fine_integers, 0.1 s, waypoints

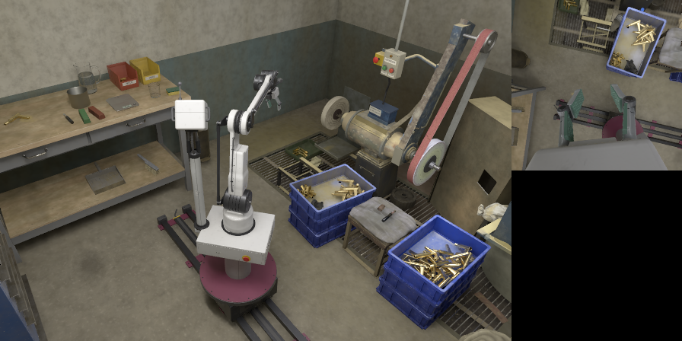R 680 -74 1029, 32 -12 -94, -34 -94 1, 54. Base. Camera -1503 -424 2179, 78 17 -60, 21 -98 1
68029,-7420,102912,29856,-5138,5209,5437,0,0,0

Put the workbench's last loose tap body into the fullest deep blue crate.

67983,-7513,102902,29906,-5137,5239,5437,4599,5299,1632
